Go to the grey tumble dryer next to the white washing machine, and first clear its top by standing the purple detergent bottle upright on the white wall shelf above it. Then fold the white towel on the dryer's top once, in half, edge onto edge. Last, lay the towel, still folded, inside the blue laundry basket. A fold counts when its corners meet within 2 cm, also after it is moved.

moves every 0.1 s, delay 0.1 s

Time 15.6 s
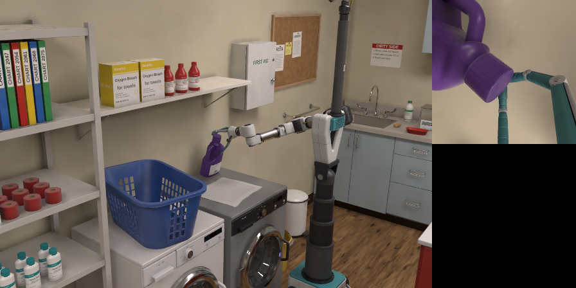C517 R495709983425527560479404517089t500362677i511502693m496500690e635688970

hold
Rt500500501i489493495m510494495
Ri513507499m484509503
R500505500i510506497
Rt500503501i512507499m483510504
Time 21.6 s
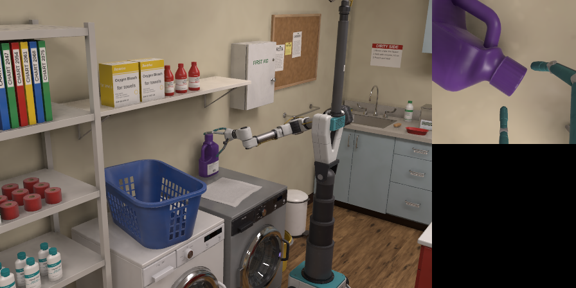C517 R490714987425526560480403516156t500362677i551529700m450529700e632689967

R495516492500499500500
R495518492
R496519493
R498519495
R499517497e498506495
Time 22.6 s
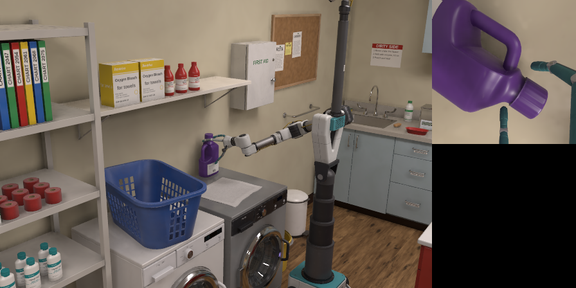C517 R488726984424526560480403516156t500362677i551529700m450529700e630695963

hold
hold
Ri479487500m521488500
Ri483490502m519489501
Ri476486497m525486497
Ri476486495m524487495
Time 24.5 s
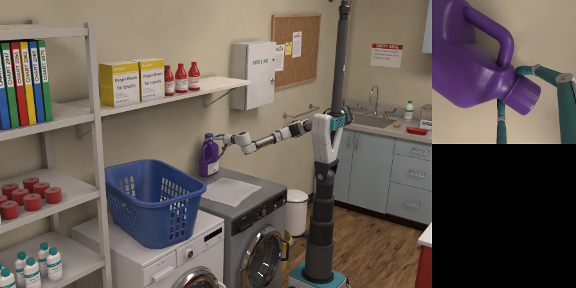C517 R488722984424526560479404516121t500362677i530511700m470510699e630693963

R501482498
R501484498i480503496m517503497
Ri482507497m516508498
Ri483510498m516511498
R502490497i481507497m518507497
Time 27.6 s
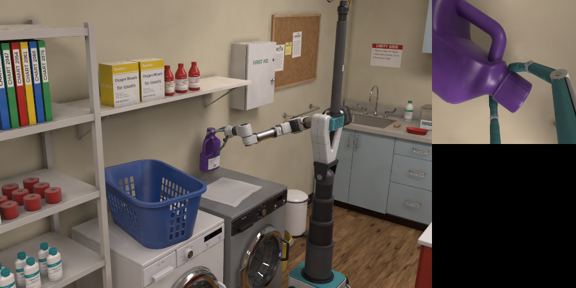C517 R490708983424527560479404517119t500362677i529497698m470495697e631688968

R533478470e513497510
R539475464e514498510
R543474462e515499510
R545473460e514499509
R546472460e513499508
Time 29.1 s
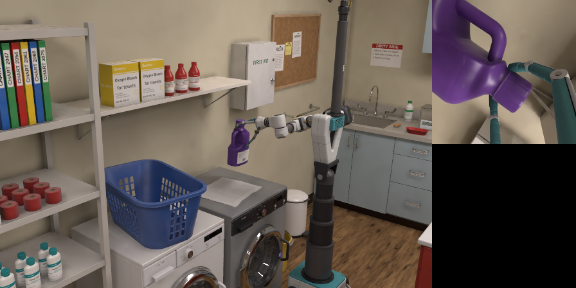C517 R537682942424526559479404516119t500362677i529497698m470495697e639686972

R526448477501499501500e483481497
R519452482501499501500e486480500
R514454486501498501500e491457507
R511449489e496437514
R510441491501498501500
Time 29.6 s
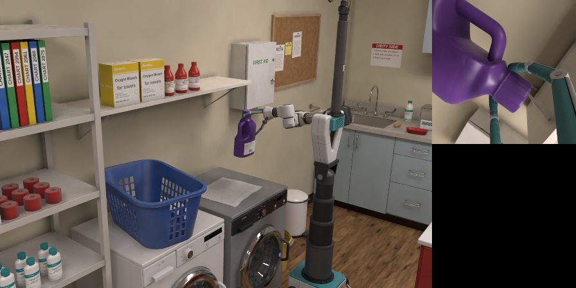C517 R545664934422525557480403515119t500362677i529497698m470495697e632678971

R508434493501497501500e504424512
R506430494
R504427496501497501500e509439507
R504426496500497501500e514440506
R503426496501496501500e525431507
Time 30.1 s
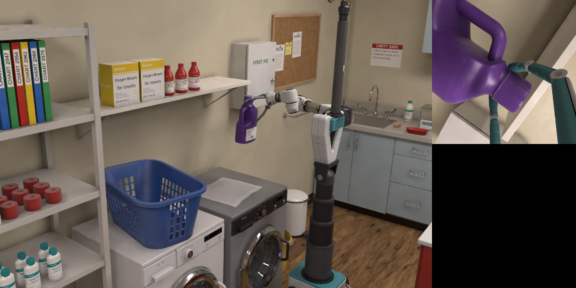C517 R547640933420525555479403514119t500362677i529497698m470494697e631652974

R504426496501496501500e535422505
R505425496501496502500e536429502
R505425496500496502500e529445499
R504426496e520460497
R503426496501497501500e514468495
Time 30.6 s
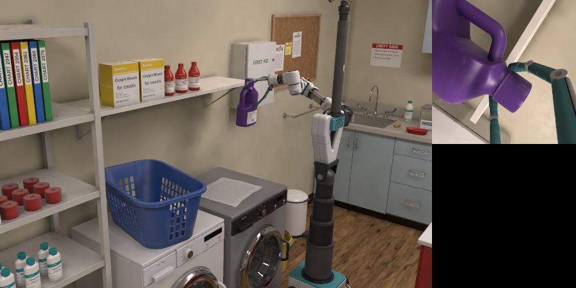C517 R547613933417524550480403513119t500362677i529497698m470494697e641625975

R503426496501496502500e512471493
R503426496501496502500e511472492
R504426496501496502500e510472491
R504426495501497502500e508472489
R504427495501497502500e507472487
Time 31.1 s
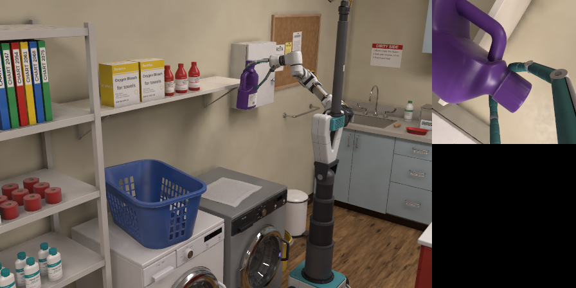C517 R547587933415523546480403512119t500362677i529497698m470494697e645612971

R504427495501497502500e506473486
R503427496501496502500e505474485
R502428497501496501500e504474483
R495432500501496501500e501476482
R486437503e496480481
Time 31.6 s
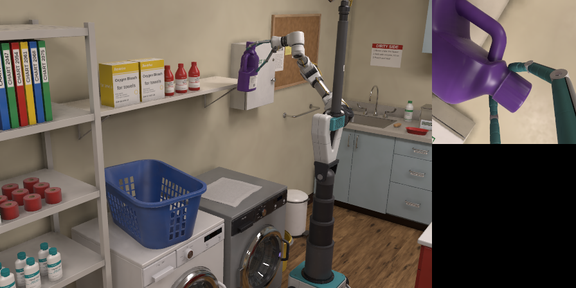C517 R547560932412523542480403510119t500362677i529497698m470494697e646600964

R474449508501498502500e491487483
R463462512e485494484
R456476516501499502500t500502501e479504488
R454486518t500502502
R455493518
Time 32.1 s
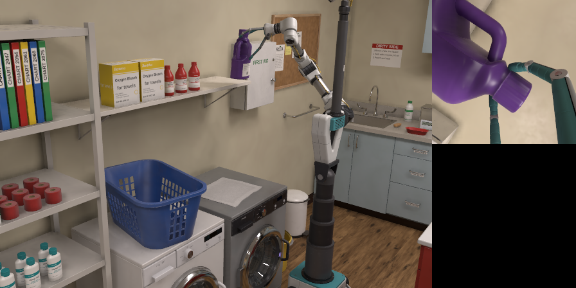C517 R534544937411522540480403510119t500362677i529497698m470495697e641594956

R456496517t500502502
R457496516t500502502
R457497516
R457497516
R457497516
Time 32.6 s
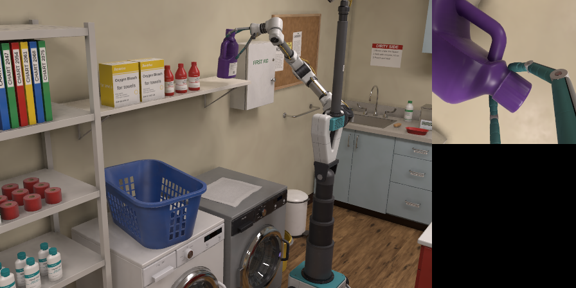C517 R515545946411522540480403510119t500363678i529497698m470495697e632596951

R461498514
R466499512e484505486
R473501509e488506491
R480504506e491507495
R488507503e493509500
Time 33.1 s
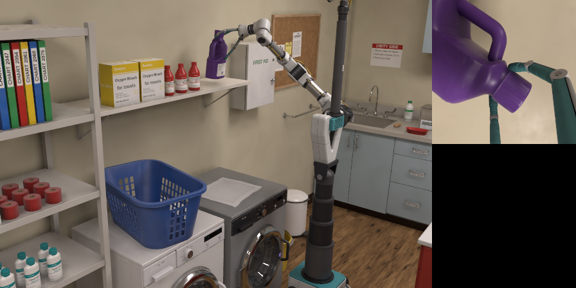C517 R499547953411522540480402509119t500363678i529497698m470495697e624598945

R494509500e497511505
R499511497
R502511496
R503511496
R504510496
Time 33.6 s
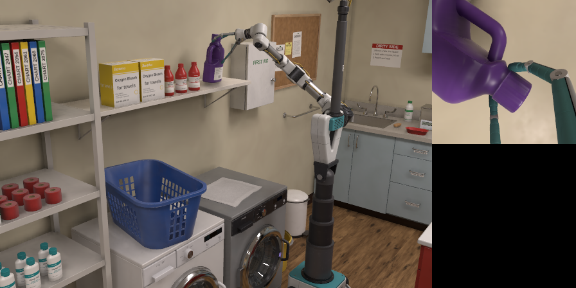C517 R496554954411521540481402509119t500363678i529497698m469494697e623602947

R503510496
R503509496
R502509497
Rt500498498
Ri479502496m517503497
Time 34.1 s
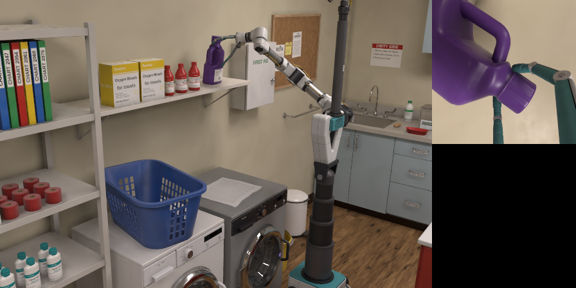C517 R497558954411520540482402509118t500364679i531505699m471503698e623605951

Ri478499495m517500496
Rm516499496
hold
hold
hold
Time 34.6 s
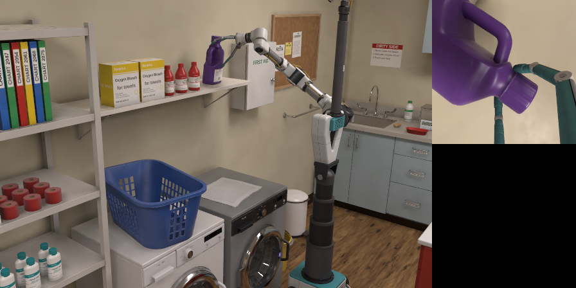C517 R496558953410520540482402508119t500362677i531506699m472504698e623606951

hold
hold
R500503500
R497505500
R494507500
R493508501
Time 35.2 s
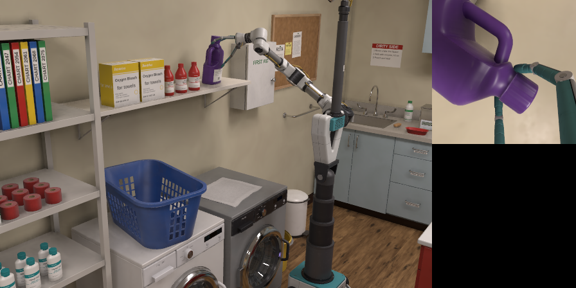C517 R496558953410520540482402508119t500362677i532507699m473504698e623606951

R493509501
R493509500
hold
R497507501
hold
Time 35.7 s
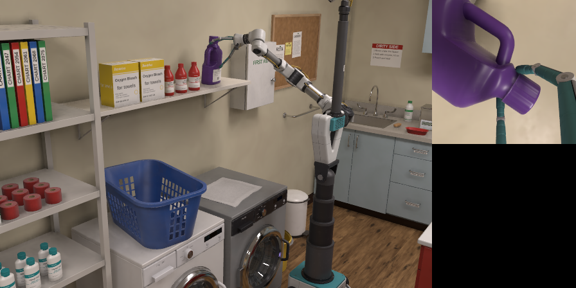C517 R493559953410519540482402508121t500362677i532510699m473508698e621607950

hold
hold
Ri522513500m480512501
Ri525514501m475514502
Ri526513501m475513502
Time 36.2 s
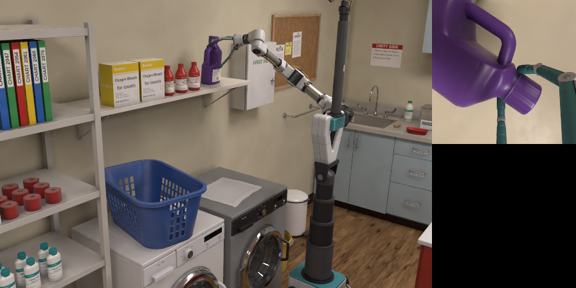C517 R493560953411520540482402508132t500362677i540515700m466513699e621607950

R500505499i525515497m478513498
Ri508509498m492509499
Ri497504499m498506499
Ri489499501m504503501
Ri491499501m504501501
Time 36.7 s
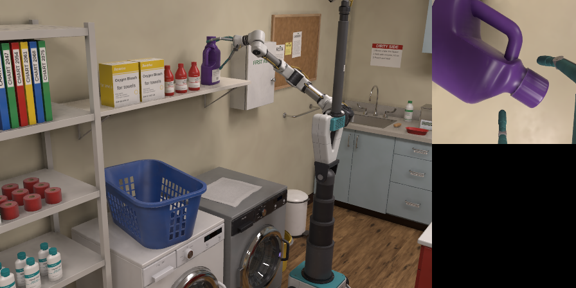C517 R493562954411521540481402509168t500362677i561532699m442530699e621608951

hold
hold
hold
hold
hold
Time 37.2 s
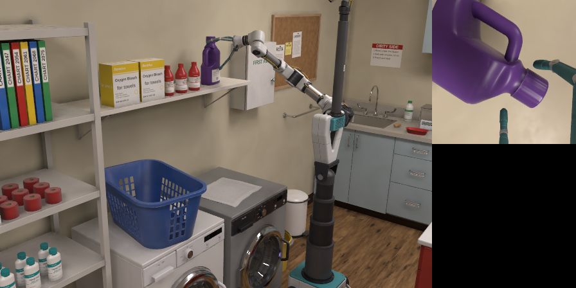C517 R493562954411521540481402509163t500362677i555531700m446531700e621608951

R500501497
R500502497
hold
hold
R500499498
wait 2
R510497493t500542520i518511500m481511500
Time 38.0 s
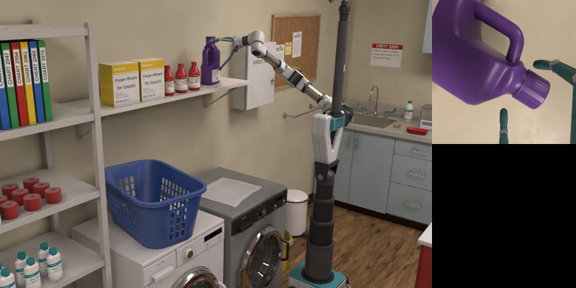C517 R493563954411521540481402509163t500362677i555531700m446531700e621609951

R522494488t500548523i523514500m477514500e512496510
R538490481t500534516i524514499m476515499
R551484476t500521510i513508499m487508499
R559485472t500502503i506503500
R564484470t500499500e528489516
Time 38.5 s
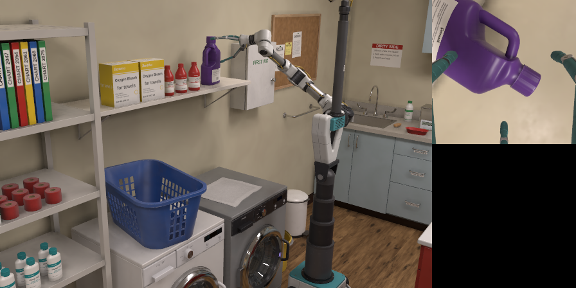C517 R504560949411521540481402509175t500407700i583548699m417548699e625607955

R567484469t500497499e529486513
R567484468e529485511
R567489468t500498500e527487509
R565495466t500499500e525489509
R558512465
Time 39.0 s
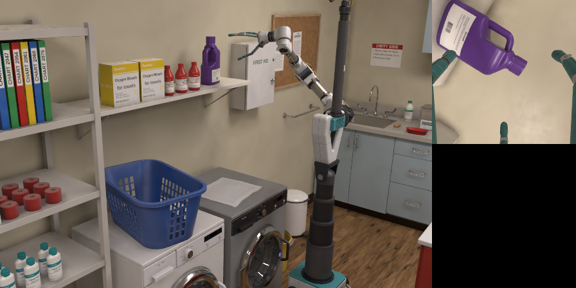C517 R531555937411520540482402509175t500403700i583548700m417548699e636602960

R549529465
R534548467
R522560471e504519516
R513566473e510514515
R509569474e509513514
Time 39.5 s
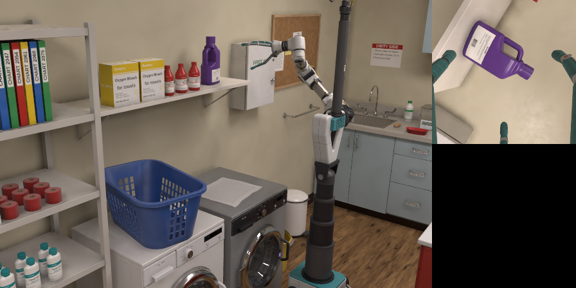C517 R547569924411520540482402509175t500404700i583548700m417548699e641604964

R508569474e510508511
R507570475499500499500e507507508
R505570477496502499500e500506503
R503571477494504499500e500497498
R501570479490507499500e500487491
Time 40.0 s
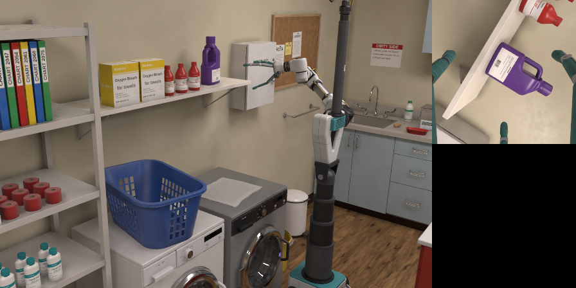C517 R550597916411521541482402511175t500404700i583548700m417548699e644607968

R498568482486509499500e501478485
R495561486482512499500e494480482
R492554491480514499500e491481481
R490547494479514499500e492481480
R489542496479515499500e490487483
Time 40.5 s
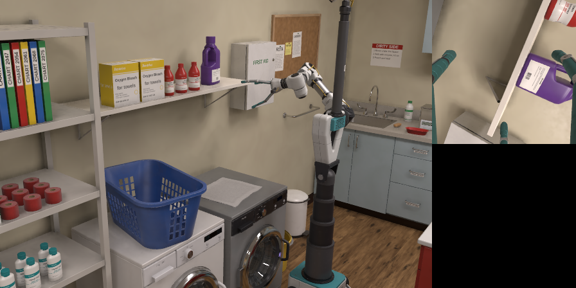C517 R548624911418530548485407533175t500404700i583548700m417548699e641600961

R490538497479515500500e485498488
R490538497479515499500e479509493
R489538498479515500500e477517497
R489538498479515500500e477520499
R489538498479515500500e478523501
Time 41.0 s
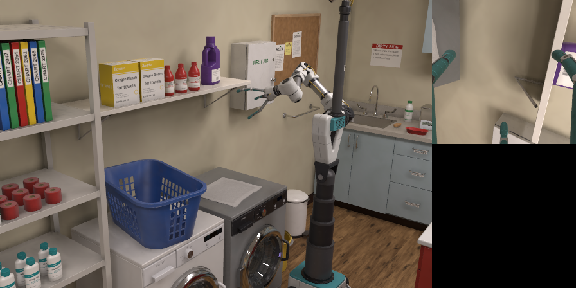C517 R545641911428545553495421561175t500404700i583548700m417548699e634599956

R489538498479514500500e480525502
R489538498479514499500e481527504
R487540499479514499500e483528505
R484543501479514497500
R480547504479513496500
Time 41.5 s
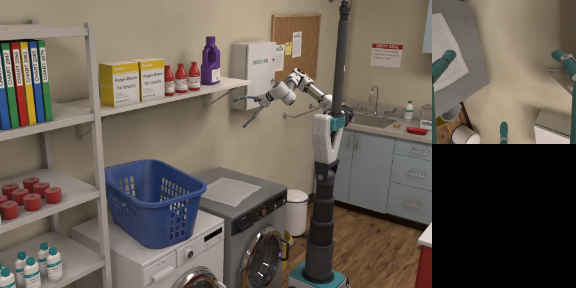C517 R541658911439561551509442581175t500404700i583548700m417548699e625609956

R474552507479512493500
R468555511480510491500
R463557514482507488500e487540507
R460557516484505487500e486547506
R461553516486502487500
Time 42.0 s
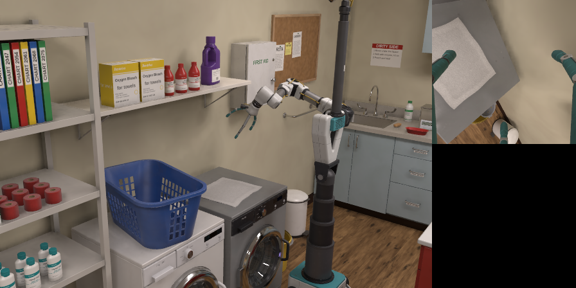C517 R530680914454580539517464592175t500404700i583548700m417548699e619624958

R463549516488501487500
R470539513490500490500
R478529509493500492500
R487516504
R494507501
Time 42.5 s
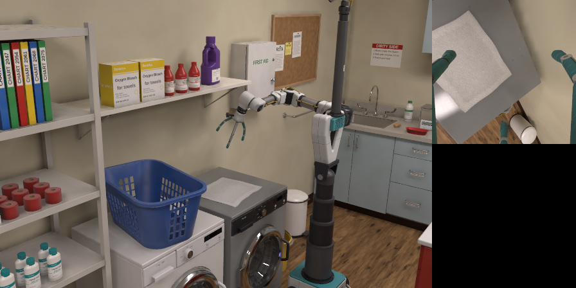C517 R518698920469591527514476596175t500404700i583548700m417548699e613638957

hold
hold
hold
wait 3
R500503498e499514501
R500509498e497532501
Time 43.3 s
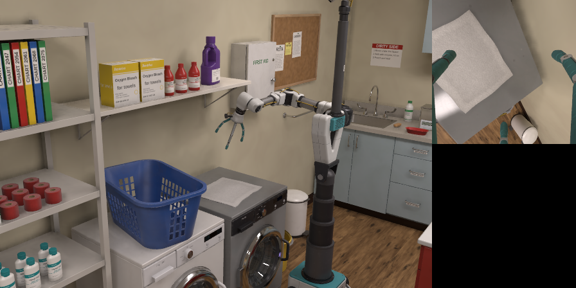C517 R517699920469591526513477596175t500404700i583548700m417548699e612640957

R500519498e495550500
R500526499e495562500
R500534499500500500500e494569499
R500536499e495569498
R500534498e495561497
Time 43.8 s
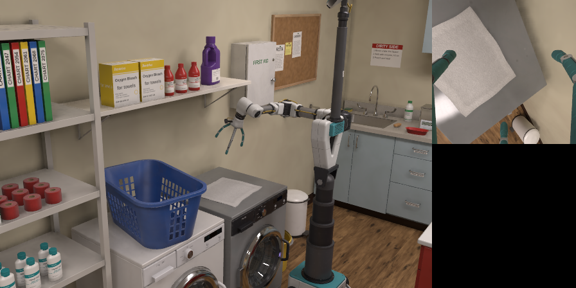C517 R517709920469591526513477596175t500404700i583548700m417548699e610658957

R500530498500500500500e495554497
R500528498e495552496
R500528498e495551496
R500527499e495551495
R500524499e495545496
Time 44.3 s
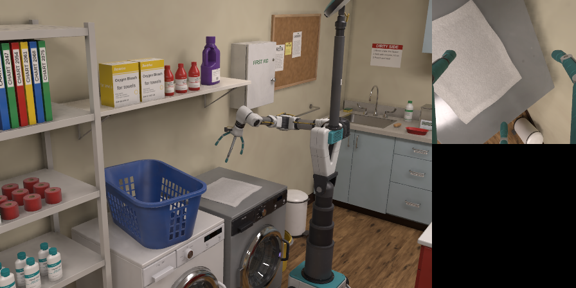C517 R517722920469592526513477597175t500404700i583548700m417548699e608680956

R501524498e494548494
R500522498e493550492
R501519498e491553489
Re492547487
hold
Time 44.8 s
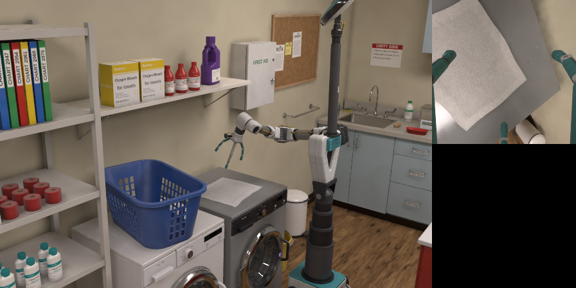C517 R517731920469592525513478597175t500404700i583548700m417548699e606700953

hold
hold
hold
R501505498499503499500
R502510497497506497500e499500499
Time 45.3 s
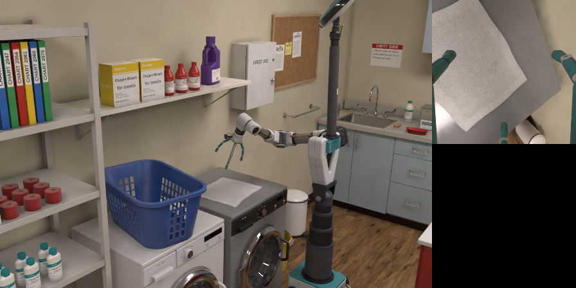C517 R517731920469592526513477597175t500404700i583548700m417548699e604707950

R503516496494510495500e499497500
R504521496491513493500e500494502
R505525496489515492500e500493503
R505527496488517491500e501494503
R505529496487518491500e501496503
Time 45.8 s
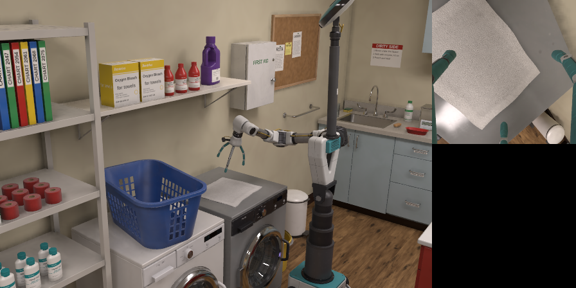C517 R520739919480596520526485595175t500404700i583548700m417548699e604706950

R506530496487518491500e502496504
R506531496487518491500e503497505
R506533497488518491500e504497506
R505540497490515492500e505502506
R504547498492511494500e506511504
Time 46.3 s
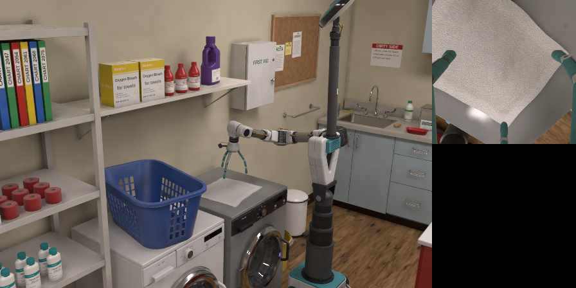C517 R523752917496600506548497587175t500404700i583548700m417548699e605705952

R503551498e506520501
R502551498e507524499
R501545498499501500500e506523498
R500538499
R500529499
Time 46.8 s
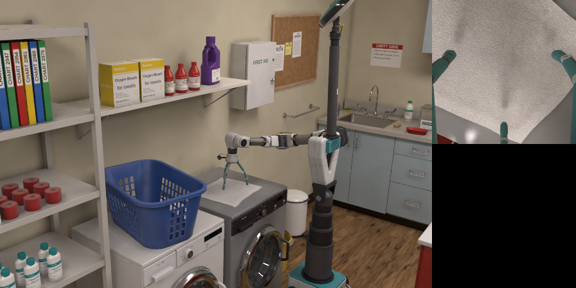C517 R524771916500600500555500584175t500404700i583548700m417548699e607711953

R501522499
R500513499
R500506499
hold
hold
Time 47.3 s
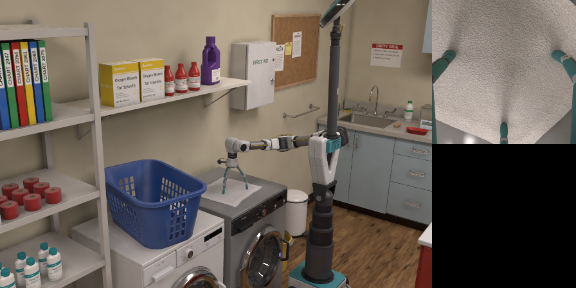C517 R524777916500600500555500584175t500403700i583548700m416548699e608715952

R509505504501501500500
R517505510t500501500
R526505516500502500500m501500501
R531505519500502500500
R534505520500502500500t500503501i500501499e529507528
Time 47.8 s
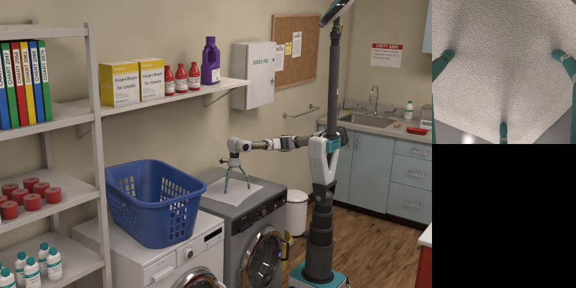C517 R528777919500600500556500583175t500402699i584547700m416547699e611716955

R534505520500502500500t500503501m502501501
R534505521500502500500t500504501
R534505521501502500500i500502500
R534505521501502500500m502502501
R534505520501502500500
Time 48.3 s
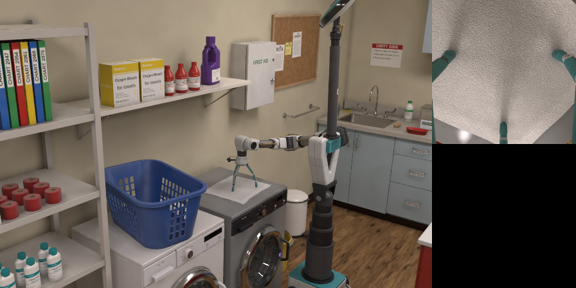C517 R541777927500600500558500581175t500403699i584548699m416547700e622718965

R534505520500502501500t500503502i499501501
R534505521500502501500
R535505521501502501500t500504502i499500501
R535505521501502500500m503501500e536502520
R535505520501502500500e536501519
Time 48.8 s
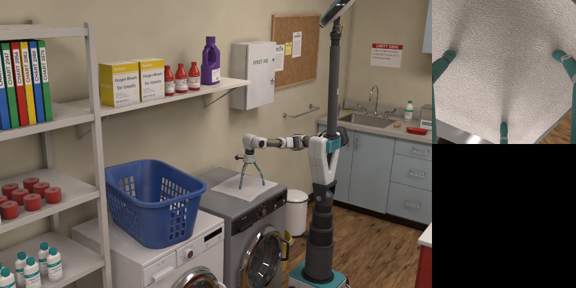C517 R553777935500600500561500579175t500403700i584549700m416548700e634720973

R534505520501502500500i499500500e536500518
R534505520500502500500
R533502519500502500500
R525491515t500504501i498500500
R518478511499501501500
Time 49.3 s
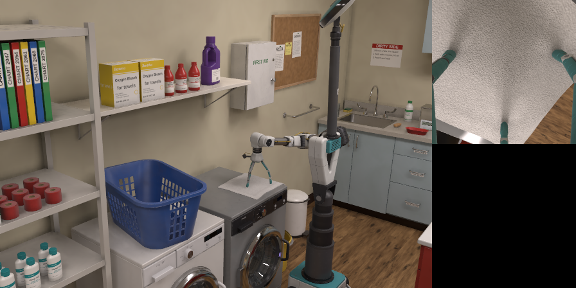C517 R566777943500600500563500577175t500404700i584548699m417549699e647719980

R518469515493500506500m501500501
R523465524486500512500t500498499i501500500m499499500
R531470535480500517500t500497499m498499500
R536477542475500520500
R538482545473500522500
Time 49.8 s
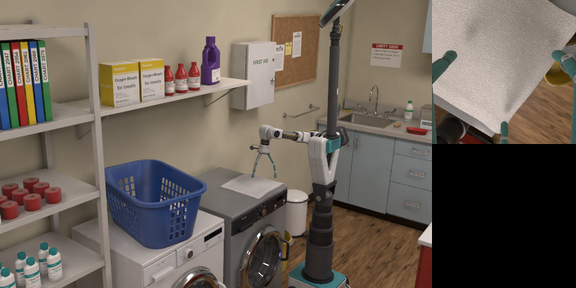C517 R574767951487598485562520576175t500405700i583548699m417548700e666716986

R538486545472500522500
R535491542473500523500
R531499538473500523500e572486489
R526510533473500523500
R523519529472500523500
